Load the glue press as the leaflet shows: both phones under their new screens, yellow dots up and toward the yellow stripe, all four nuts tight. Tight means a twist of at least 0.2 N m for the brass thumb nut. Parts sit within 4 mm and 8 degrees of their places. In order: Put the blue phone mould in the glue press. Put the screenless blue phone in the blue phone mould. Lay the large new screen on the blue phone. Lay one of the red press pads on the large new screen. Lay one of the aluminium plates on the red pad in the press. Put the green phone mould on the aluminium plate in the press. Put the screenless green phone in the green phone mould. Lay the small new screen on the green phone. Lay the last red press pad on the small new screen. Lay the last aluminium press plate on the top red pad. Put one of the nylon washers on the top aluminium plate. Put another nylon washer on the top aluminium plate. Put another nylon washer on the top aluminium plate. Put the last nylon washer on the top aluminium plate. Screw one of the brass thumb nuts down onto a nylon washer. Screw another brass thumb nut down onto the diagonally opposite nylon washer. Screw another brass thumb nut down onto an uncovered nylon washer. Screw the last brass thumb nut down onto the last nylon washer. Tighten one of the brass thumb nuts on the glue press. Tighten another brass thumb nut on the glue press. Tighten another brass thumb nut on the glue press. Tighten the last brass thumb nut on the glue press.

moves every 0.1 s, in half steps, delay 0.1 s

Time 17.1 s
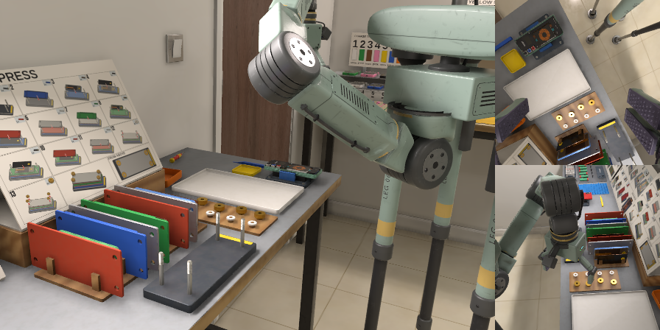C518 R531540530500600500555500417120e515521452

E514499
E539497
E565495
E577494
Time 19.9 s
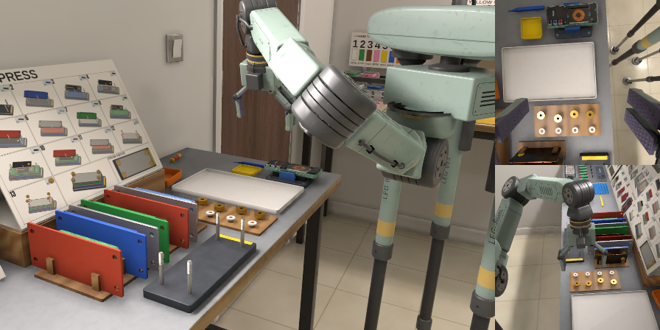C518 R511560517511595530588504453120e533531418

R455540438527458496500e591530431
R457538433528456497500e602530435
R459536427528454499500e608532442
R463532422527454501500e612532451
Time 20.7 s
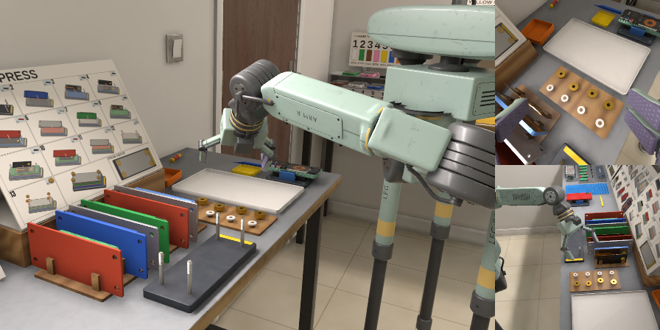C518 R494575487481574565598508519120e577544394

R488518411525456508500e617530497
R493516413522456510500e612528506
R497514415520456511500e609526514
R501510416518460510500e599524519
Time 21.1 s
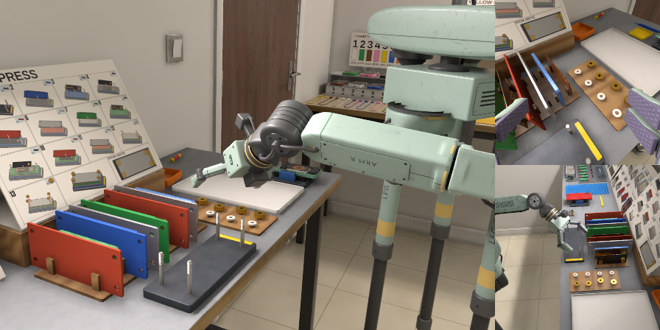C518 R491579468455559567585506552120e602551393

R506508420518462510500e591522524
R509506425516464510500e580522527
R510504432514468509500e573520527
R512504439512472508500e567518527
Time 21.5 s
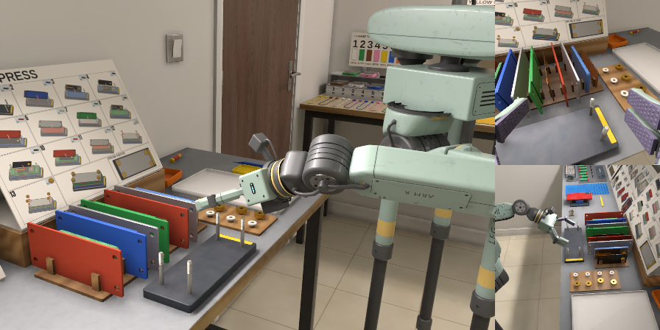C518 R492581451433546558567504574120e621557398

R514504446509474510500e558518528
R513502454508478507500e549514525
R512502464506482506500e539510522
R510502472505486504500
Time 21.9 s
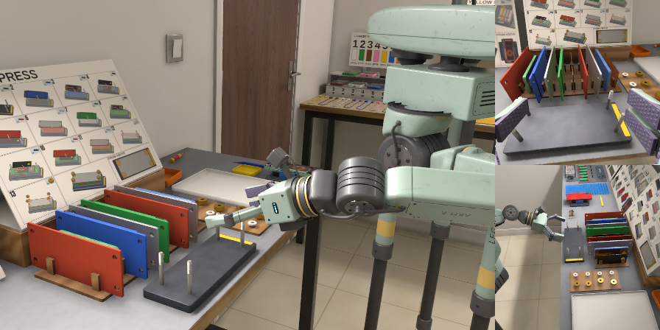C518 R494581439420538547551501586120e633560403

R506500481503490503500
R503500491
R501500496502498501500
hold
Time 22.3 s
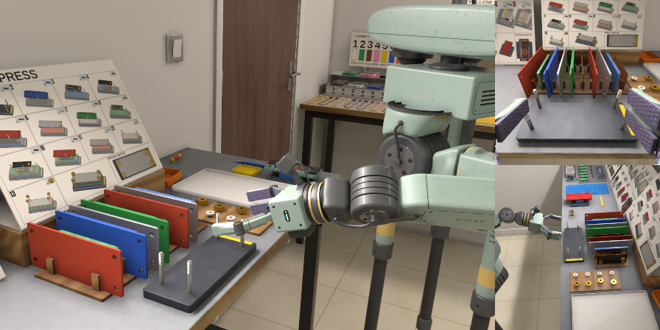C518 R496582435416534542545500589120e638562406

R500500500500500500500
hold
hold
Re501526498
hold
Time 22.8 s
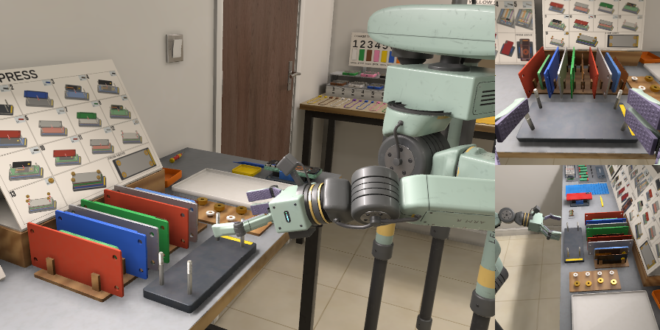C518 R496582435416534542545500589120e638562406

hold
hold
Re486606497
Re479638499
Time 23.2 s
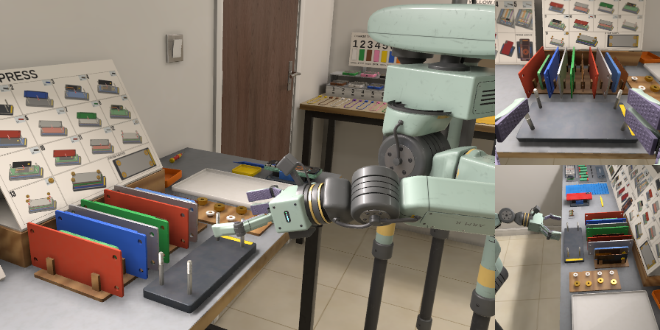C518 R496582435416534542545500589120e638565406

Re475614504
Re479572506
Re474576508
R497500501e468570506
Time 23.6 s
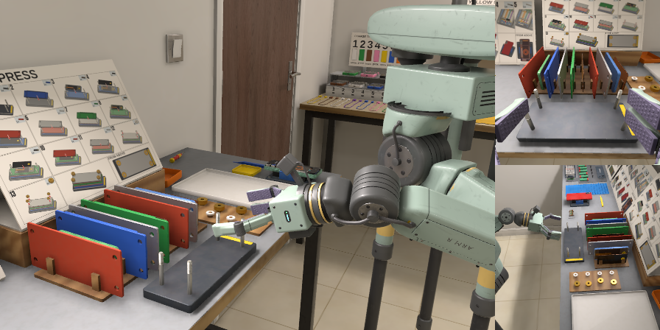C518 R496582435416534542545500589120e633589406

R490496505496500492500e468516487
R482492511491500482500e468448464
R470488515484500471500
R461484521479502461500
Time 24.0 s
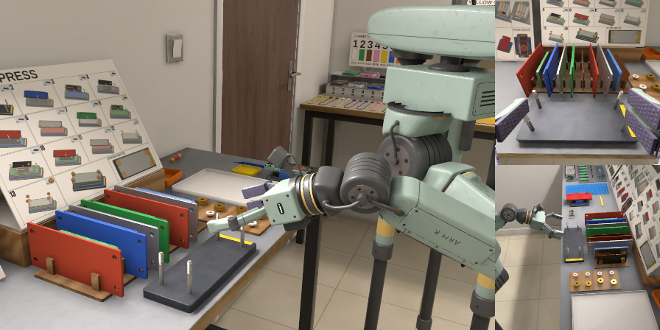C518 R493581436419543541545500589120e627593404

R454478523477502456500
R454478524477500456500
R454478524477500456500
R456478523478502459500e375384500
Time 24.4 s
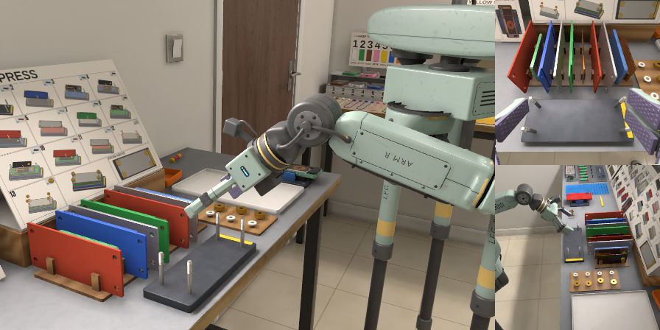C518 R484576441438571532546500589120e608561393

R465480518484500467500e396420509
R477486513487500477500
R490494505493500489500
R497498503
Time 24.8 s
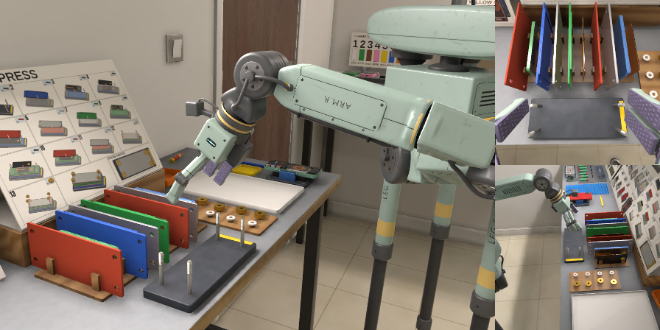C518 R477573445455586523547500589120e587541394

R498500499500500500500
R500500500
R496502499498500499460
R477506494495500490460
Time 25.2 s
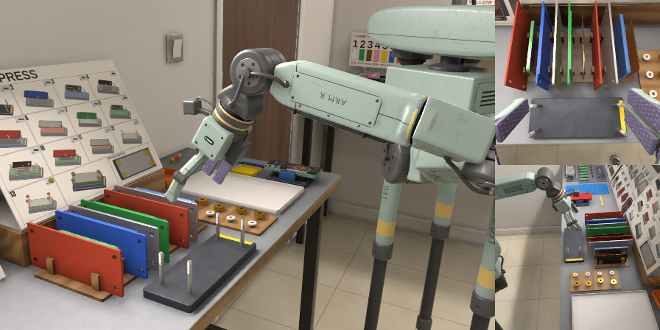C518 R477573445456587523546500589120e585540395

R451510488490500480460
R418516481483498469460e371468532
R396518477479498461460e333484549
R393520487479498461460e330490567
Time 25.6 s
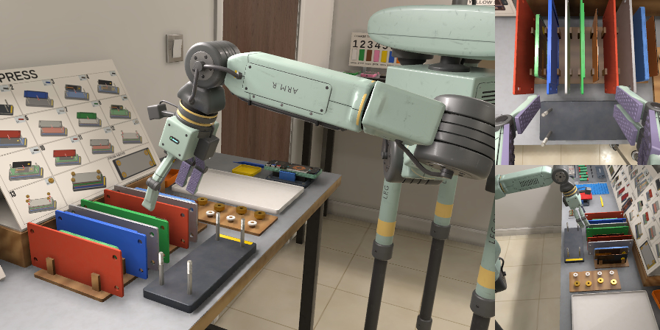C518 R465575441471595515546500589093e569535398

R398522497482500466460
R406520508483500475460
R412520517486498480460
R432518519489498488460
